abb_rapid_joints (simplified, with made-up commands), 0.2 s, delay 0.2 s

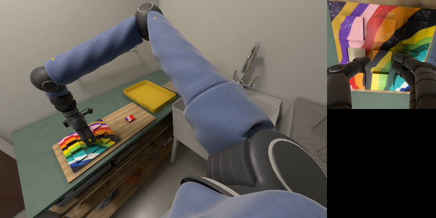R joints 110 21 -115 108 -67 13 -11, 713 -22 60, 0 0 -100, -99 -10 0, 55, tips 0 -39 177, 15 38 178, -15 38 178. Torso joints 551. Head -42 40. Camera 120 -60 616, 57 -51 -65, -67 -74 0
MoveAbsJ [110.4,21.0,-115.2,107.6,-67.5,12.7,-11.0], v10, fine, tool0;
g_MoveTo 55.0;
Set_thumb [0.0,-39.5,176.8];
Set_index [15.2,37.8,178.0];
Set_middle [-15.2,38.3,178.3];
Set_torso [551.3];
Set_head [-42.0,40.0];

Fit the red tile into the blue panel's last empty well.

MoveAbsJ [114.2,25.0,-117.7,109.9,-66.7,14.4,-28.8], v300, fine, tool0;
g_MoveTo 56.3;
Set_thumb [0.0,-39.4,176.8];
Set_index [15.2,38.4,178.0];
Set_middle [-15.2,38.8,178.3];
